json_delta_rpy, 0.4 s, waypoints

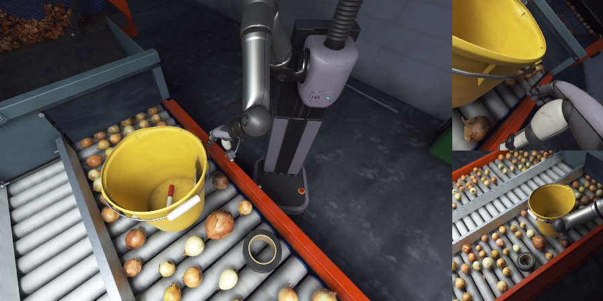R 412 -345 1102, 6 -7 -100, -59 -81 2, 81, tips 12 -8 104, 18 87 105, 4 86 105, -11 87 103. Camera 802 -262 1620, -60 -10 -79, -13 99 -3

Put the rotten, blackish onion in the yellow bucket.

{"arm": {"position": {"x": 3.4, "y": -6.0, "z": -101.6}, "rotation": {"roll": -0.2, "pitch": -2.4, "yaw": -4.5}, "thumb": {"thumb_x": -0.1, "thumb_y": 0.6, "thumb_z": -0.1}, "index": {"index_x": -0.1, "index_y": 0.0, "index_z": 0.0}, "middle": {"middle_x": 0.1, "middle_y": 0.1, "middle_z": -0.6}, "ring": {"ring_x": 0.0, "ring_y": 0.2, "ring_z": 0.0}}}
